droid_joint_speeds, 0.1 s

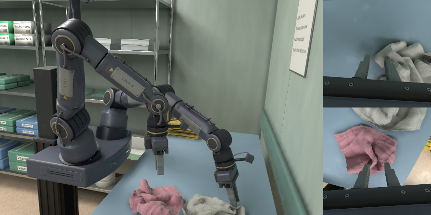R joints 9 19 12 114 -33 49 -1, 414 -234 996, 7 0 -100, 42 -91 3, 30. L joints -34 88 -19 33 -4 50 24, 668 -144 871, 33 -10 -94, -18 -98 4, 31. Torso joints 563. Base. Camera 628 -1029 1409, -25 94 -24, 96 27 3

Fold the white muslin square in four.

[0.00, 0.00, 0.00, 0.00, 0.00, 0.00, 0.00, 0.72, 0.02, 0.10, 0.00, -0.09, 0.00, -0.01, 0.02, 0.72, 0.000, 0.000, 0.000, 0.00]
